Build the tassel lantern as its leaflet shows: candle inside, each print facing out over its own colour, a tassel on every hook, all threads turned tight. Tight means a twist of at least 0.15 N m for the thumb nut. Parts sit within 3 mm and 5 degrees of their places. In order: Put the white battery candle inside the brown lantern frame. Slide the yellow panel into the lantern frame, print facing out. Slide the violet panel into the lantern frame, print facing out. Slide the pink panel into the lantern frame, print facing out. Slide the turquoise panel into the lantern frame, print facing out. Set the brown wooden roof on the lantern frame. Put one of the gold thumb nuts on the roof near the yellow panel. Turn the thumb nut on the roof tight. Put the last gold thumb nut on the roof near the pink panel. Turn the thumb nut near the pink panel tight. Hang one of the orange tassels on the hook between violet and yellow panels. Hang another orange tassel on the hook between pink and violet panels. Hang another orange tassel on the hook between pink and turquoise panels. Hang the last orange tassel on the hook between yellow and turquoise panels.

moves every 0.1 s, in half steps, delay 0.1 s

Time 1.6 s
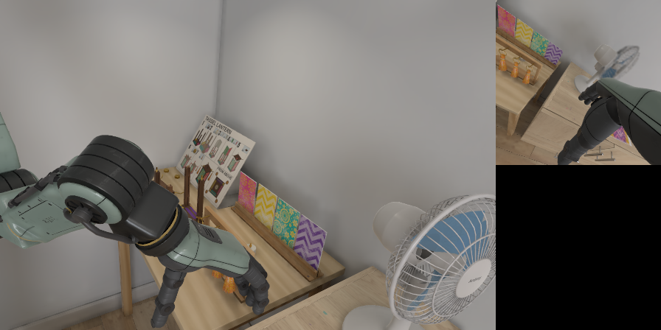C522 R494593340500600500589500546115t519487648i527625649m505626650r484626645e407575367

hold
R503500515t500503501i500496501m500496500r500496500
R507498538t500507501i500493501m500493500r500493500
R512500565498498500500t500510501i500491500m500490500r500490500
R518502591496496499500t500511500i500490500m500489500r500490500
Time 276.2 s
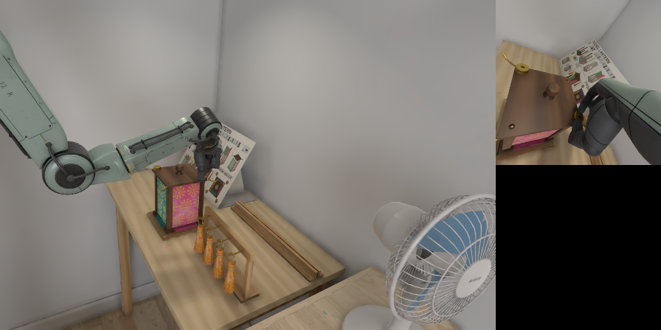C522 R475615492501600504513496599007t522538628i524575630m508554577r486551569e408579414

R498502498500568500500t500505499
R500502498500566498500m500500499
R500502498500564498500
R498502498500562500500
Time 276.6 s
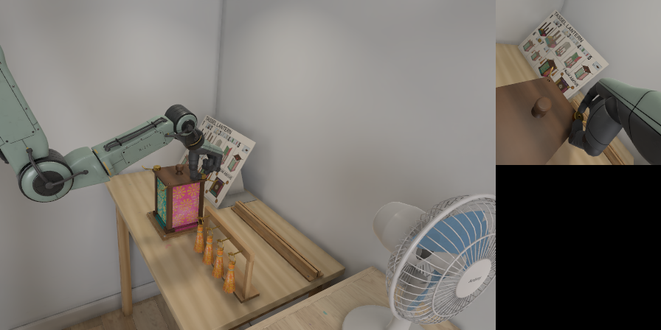C522 R475615491503600503560496580007t522538628i524575630m508554576r486551568e396583410

R498502500500562500500
R498502500500562500500
R498502500500564500500
R498502500500566500500
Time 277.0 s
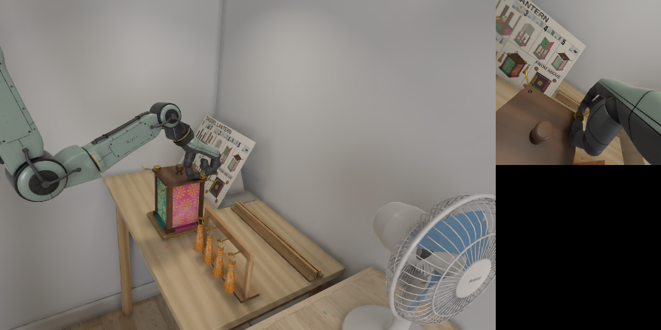C522 R474615491504600502590496544007t522538628i524575630m508554575r486551568e392583411

R500502500500558500500t501503499i501497499
R500500500498532500500t500501500i500499500
Rt500499500i500501500
hold
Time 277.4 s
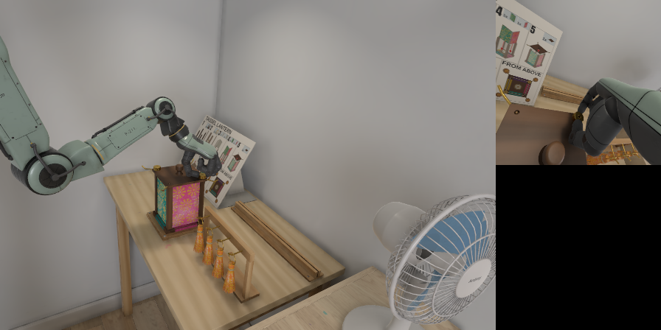C522 R474615491505600501599495512008t522537628i524575630m508554575r486551568e392582416

Rt500499500i500501500
Rt500499500i500501500
Rt500495502i499505500
Rt500493502i499506500m500499506r500498505
Rt500495500m500498509r500499506
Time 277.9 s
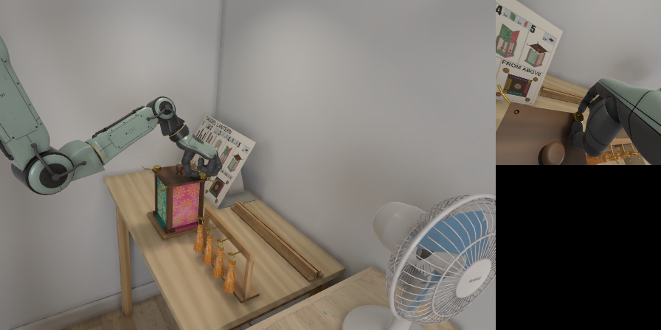C522 R474615491504600500599496512012t522535629i523577630m508554575r486551568e392582416

Rt501499499i500502500m500498509r500499506
R500500500500490500500m499500507r500499506
R502500500500464500500m499501505r500499506
R502498498500442500500m500501504
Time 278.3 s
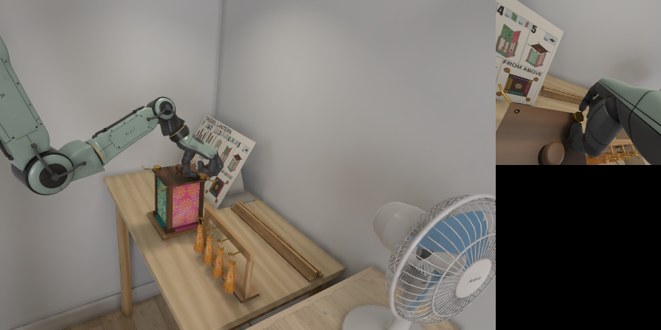C522 R474615491504600500599496515017t522531629i523582630m508552586r486550575e392582416

R502496498502436500500
R502496500502438500500
R502498500502438500500r500499501
R502498502500438500500
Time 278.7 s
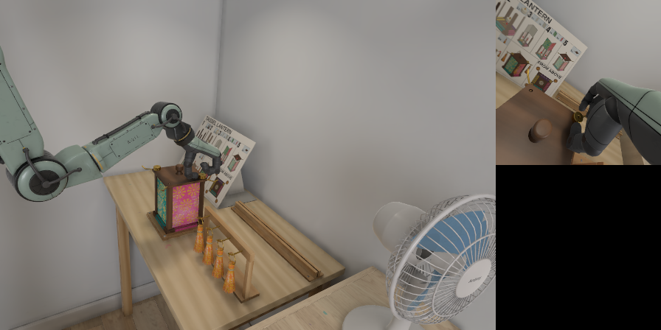C522 R475614491504600502582496557017t523531629i523582630m508553589r486549579e392583411

R502500502500436500500
R502500500502434500500
R502500500502434502500
R502500500500434502500
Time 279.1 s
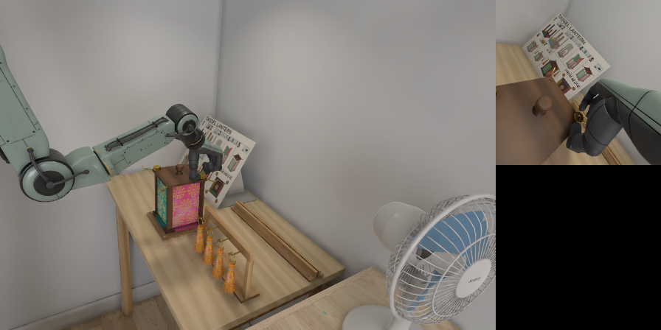C522 R475614492503600504546495589017t523531629i523582630m508553589r486548580e398582411

R502500502500432500500
R502500502500430502500
R500500502500430502500
R500500502500432502500
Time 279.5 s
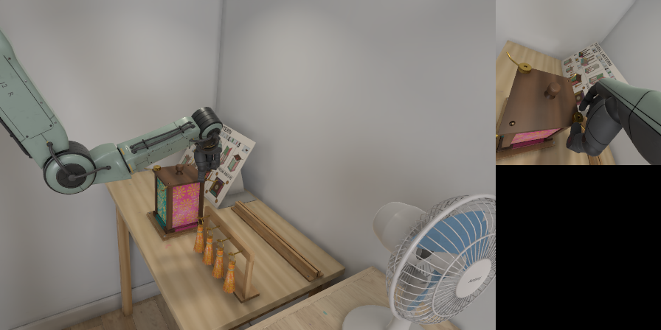C522 R475614492501600504496496600017t523531629i523582630m508553589r486548580e410578415

R500502502500432502500t499504500i500496500
R500502502500432500500t500507500i501493500
R500502500500452500500t500510500i501490501
R500500500t500499499i500500499r500500499
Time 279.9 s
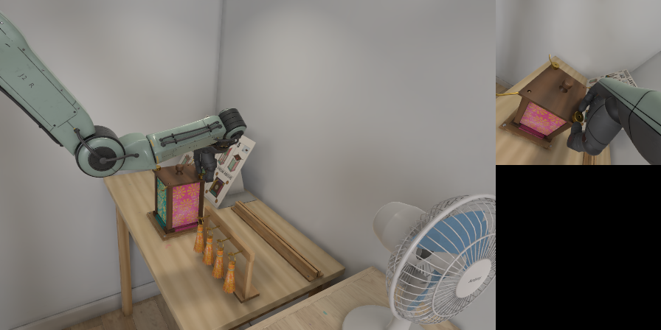C522 R475615493498600504446495584012t522534629i523579630m508553589r486548580e424569423

Rt500500498i500500498m500500498r500501497
Rt500502497i500497497m500499496r500500496
Rt501505498
R502502500498520500500i501496499m500500496r500500497
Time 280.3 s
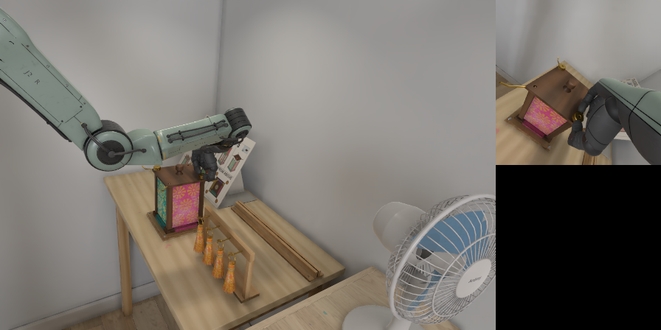C522 R475615492498600504440495580009t522537627i524576629m508552588r486549577e426567424

R502502498500548500500t500504499i500496499m500500496r500500497
R500500498500564500500m500500496r500500497
R499500496500570500500m500500496r500501497
R498502498500570500500t501504499i501496499m500500496r500501497
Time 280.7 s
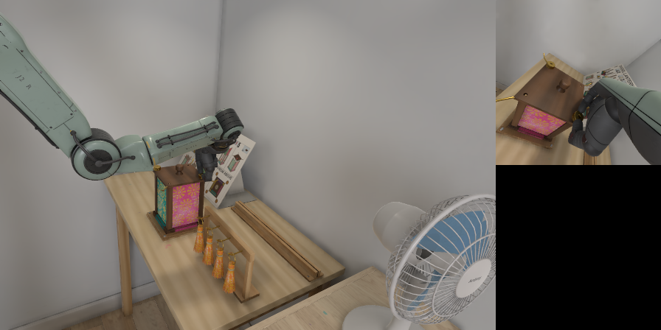C522 R475615492499600504466496594006t522538627i524575629m508552582r486548574e419573420

R500502498500570500500i501495499m500500496r500501497
R500502498500570498500
R498502498500570498500t501505499m500501498r500501497
R498502498500568498500
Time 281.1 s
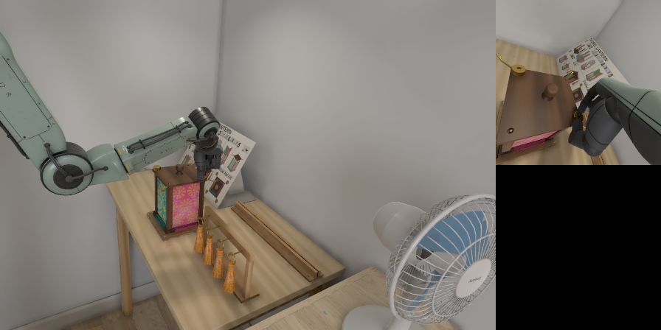C522 R475615492501600504517496598006t522538628i524574630m508552578r486550570e405580413

R498502498500568500500
R498504500500566500500m500501499r500502499
R498504500500564498500
R498502500500564498500
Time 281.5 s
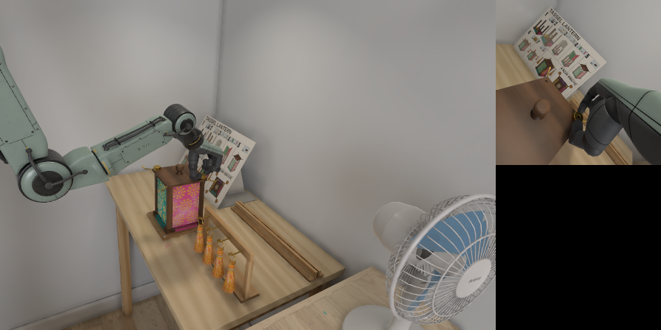C522 R475615491502600503563496577007t522538628i524574630m508553577r486551568e395583410

R498502500500564498500
R498504500500564500500
R498504500498566500500
R498502500498560500500t501503499i500497499
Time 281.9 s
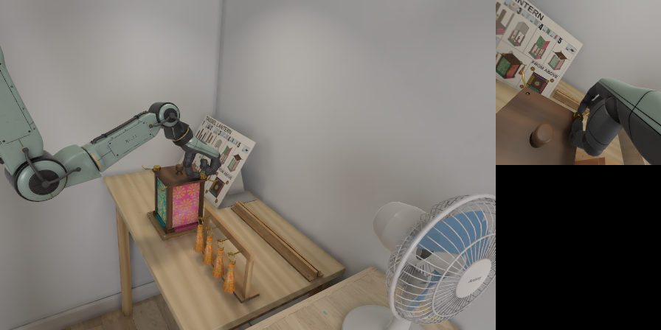C522 R474615491504600503592495539007t522538628i524574630m508554576r486552567e391583412

R500502502498534500500t500501500i500499500
Rt500499500i500501500
R500502500500502500500
Rt501499500i500502500
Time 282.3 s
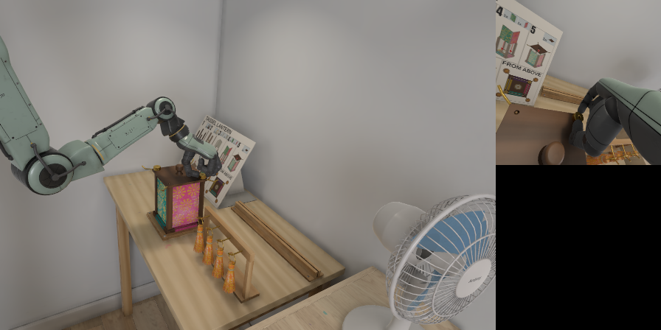C522 R474615491505600501599495513008t521537628i524575630m508554576r486552567e392582416

hold
Rt500495501i499504500
Rt500493502i499505500m500499505r500498504
Rt500494500m500500507r500497508
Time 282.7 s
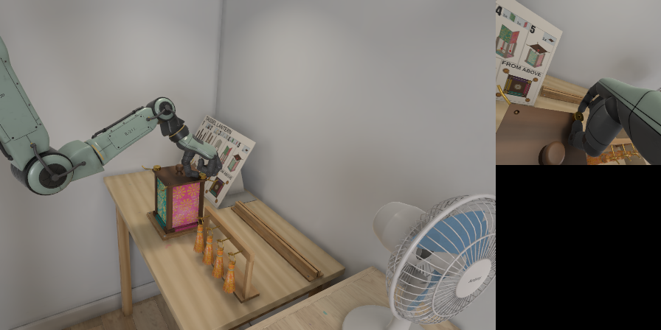C522 R474615491505600501599495512011t522535628i524577630m508554576r486552567e392582416

Rt500498500m500500507r500497508
R500500500500492500500m500500507r500499507
R502498500500466500500m500499506r500499505
R502498498500444500500m500499505
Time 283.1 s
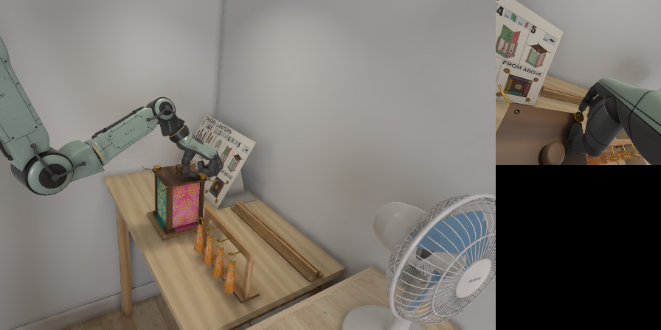C522 R474615491505600501599495515018t522530629i523581630m508553584r486549576e392582416

R502496498500436500500
R502496498500436500500
R502498500500438500500
R502500502502438500500
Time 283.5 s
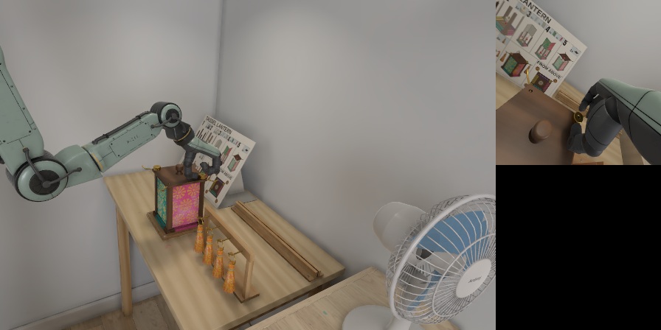C522 R475614491504600502582496556017t522530629i523581630m508552589r486548579e392583411

R502498502502438500500
R502498500500436500500
R502500500500434502500
R502500500500432502500
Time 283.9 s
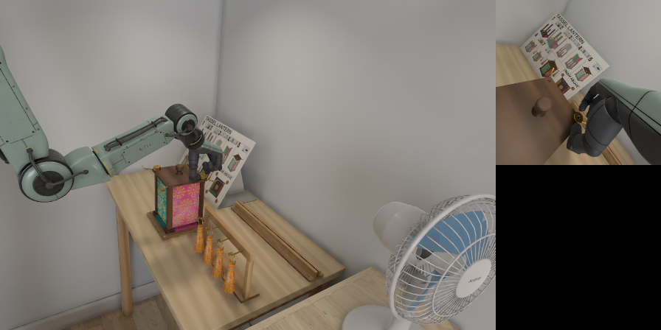C522 R475614492503600503547496588017t522530629i523581630m508552589r486548579e398582411

R502500502500432502500
R502500502500432502500
R502500502500430502500
R500500502500432502500
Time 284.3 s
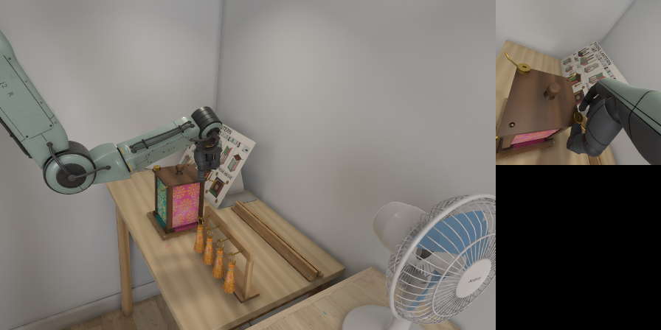C522 R475614492501600504497496600017t522530629i523581630m508552589r486548579e410578415

R500500502500432502500
R500500500500432500500
R500502502500432500500t500504499i500496500
R498504502500432502500t501508500i501493501
